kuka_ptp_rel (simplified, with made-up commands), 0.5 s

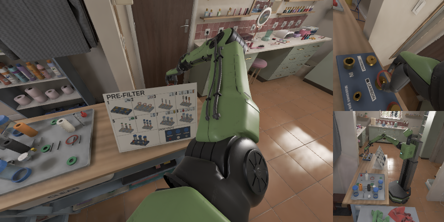R joints -51 118 63 30 115, 521 -586 95, 1 1 -100, 100 7 1, 26, tips 15 19 124, 15 74 125, 6 45 63, -10 43 55. Torso joints 634. Base. Head -49 48. Camera 102 -60 567, 44 -50 -75, -75 -66 0

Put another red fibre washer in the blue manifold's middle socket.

PTP_REL {A1 -1.86, A2 0.27, A3 1.00, A4 -3.98, A5 3.60}
GRIP(10.5)
